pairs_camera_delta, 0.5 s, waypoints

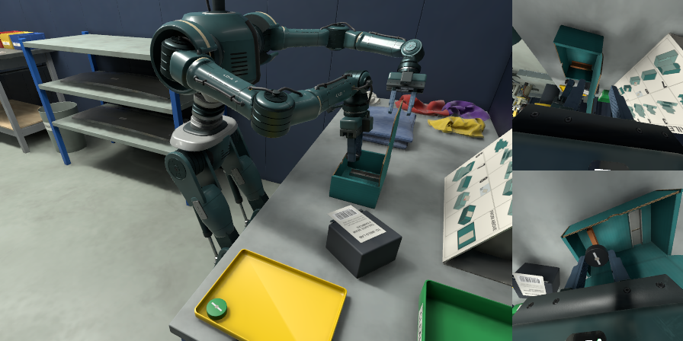R 291 -47 894, 12 90 42, 59 -40 70, 38. L 465 -195 982, -26 96 -11, 89 20 -41, 44. Base. Camera 1341, 0 -86 -50

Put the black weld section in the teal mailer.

R: position x=+24 y=+60 z=+79 rotation rx=-0.3 ry=-5.8 rz=-3.5 grip=-12 | L: position x=+1 y=+0 z=+0 rotation rx=+0.2 ry=-0.1 rz=+0.1 | base forward=-1 left=+0 turn_left=+0.0
